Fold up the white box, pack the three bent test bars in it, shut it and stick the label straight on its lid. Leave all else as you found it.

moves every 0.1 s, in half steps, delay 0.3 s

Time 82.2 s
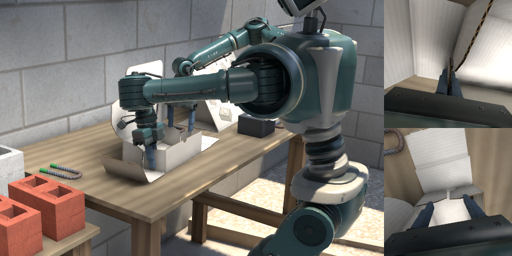C517 R496633681500600499588500452071e560549706 L477647623518598490548500588005e470572557

hold
hold
L498500502
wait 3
L498468500500500500510
L498434500
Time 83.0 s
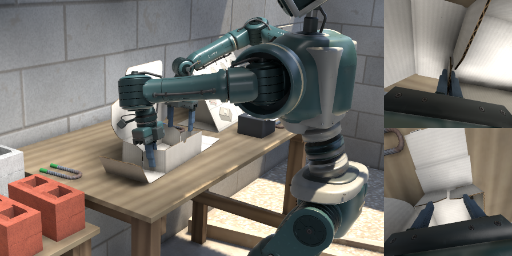C517 R496633681500600499588500452071e560549706 L477647623518598490548500588005e470571557

L496410499503500507500
L496414491506500511500
L483432466509500516500
L470458438509500516500
L462480420509500516500e505480399
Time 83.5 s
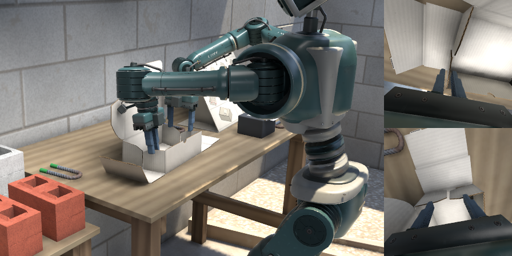C517 R496633681500600499588500452071e560549706 L477633622515599492548500588015e469566554

L461496414509500516485e514484399
L462508412508500518500
L460516412510500519500
L460522412510500519500
L463532416510500521500
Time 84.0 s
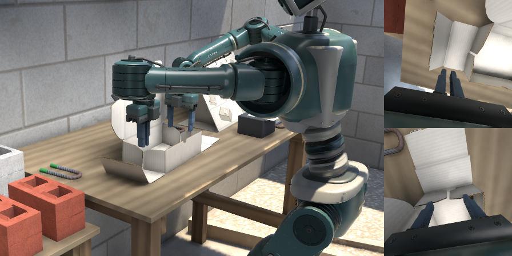C517 R496633681500600499588500452071e560548706 L469625604499600501548500588006e470558532

L473558443510500521500
L485582474510500521500
L499594504510500521500
L513586527512500521500
L529562555512500521500
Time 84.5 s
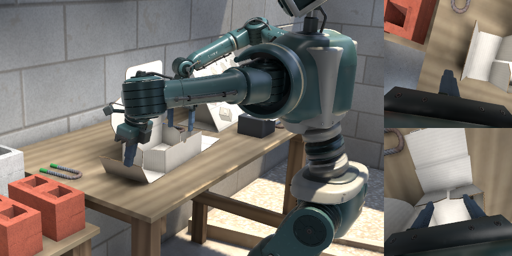C517 R496633681500600500588500452071e560549706 L461634584481598511548500588000e479561507

L539534574512500521500e471532567
L534516569e474524564
L522512548503500505500
L512508529
L508504522
